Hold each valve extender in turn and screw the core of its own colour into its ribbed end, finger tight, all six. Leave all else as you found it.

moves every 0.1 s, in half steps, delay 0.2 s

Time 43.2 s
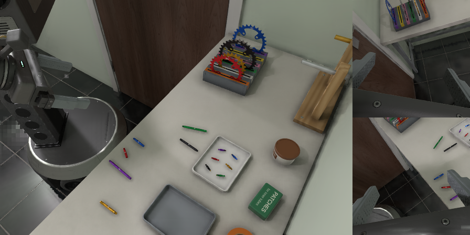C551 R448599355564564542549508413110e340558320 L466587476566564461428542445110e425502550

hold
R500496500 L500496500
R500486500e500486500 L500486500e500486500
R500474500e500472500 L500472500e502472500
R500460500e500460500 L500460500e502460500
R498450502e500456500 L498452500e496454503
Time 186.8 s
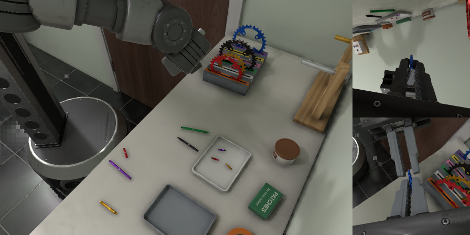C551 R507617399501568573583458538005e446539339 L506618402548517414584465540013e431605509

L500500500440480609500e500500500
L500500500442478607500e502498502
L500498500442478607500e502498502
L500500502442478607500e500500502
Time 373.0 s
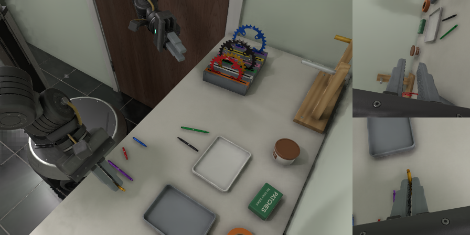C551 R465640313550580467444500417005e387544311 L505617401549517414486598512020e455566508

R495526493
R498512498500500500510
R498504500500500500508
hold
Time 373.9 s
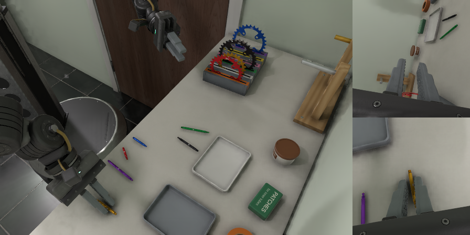C551 R461649307549580466444500417013e387544311 L505617401549517414486598512020e455566508

R496422529 L459470522500500500540
R492414545500498498540 L457470522500500500540
R489412564500498498540 L464474519500500500529
R486416577497498496540 L472482514
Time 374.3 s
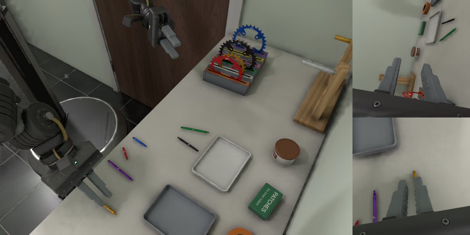C551 R460639309549580466444500417013e381542310 L500614404549517414485598512041e457562512

R488428578497496496540 L485490506
R490444572497496496540 L494496503
R491460556497496496539 L500498500
R494472543497498496500
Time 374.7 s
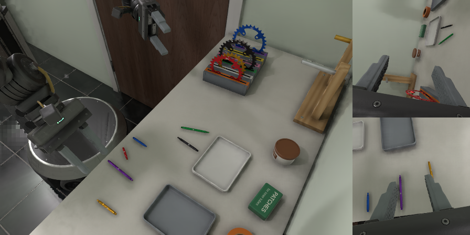C551 R457621326553578466446500416058e376540310 L494609407549518415485598512070e459557516

R497486525
hold
hold
hold
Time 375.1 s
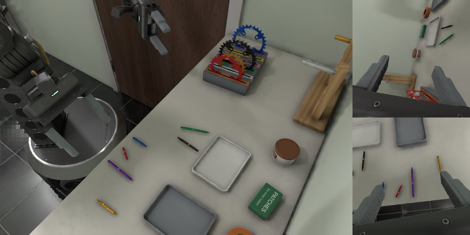C551 R456616333555576466447500415090e380540310 L494609407549517414485598512070e459557516

hold
hold
hold
hold
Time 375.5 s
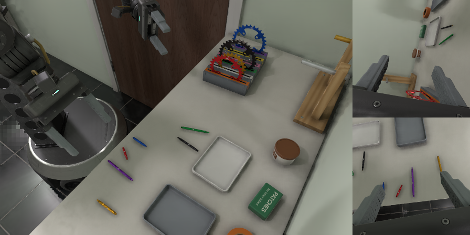C551 R456616333555577466447500415090e380540310 L494609407549517414485598512070e459557516

hold
hold
hold
hold
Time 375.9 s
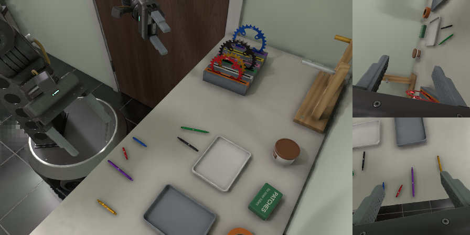C551 R456616333555577466447500415090e380540310 L494609407549517414485598512070e459557516

done
